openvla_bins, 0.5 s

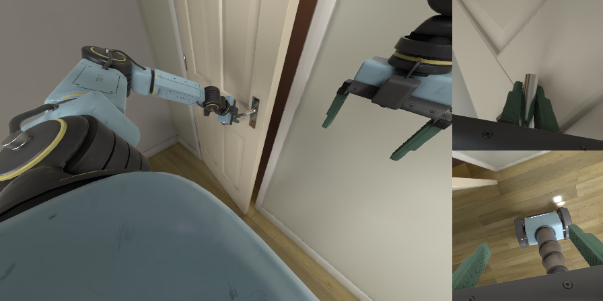R 259 -29 291, 0 70 71, 64 55 -54, 110. L 53 -155 732, 51 17 84, 18 -98 9, 16. Camera 1366, 0 -70 -71

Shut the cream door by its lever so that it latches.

128 128 128 128 128 128 255 184 103 156 129 110 110 0
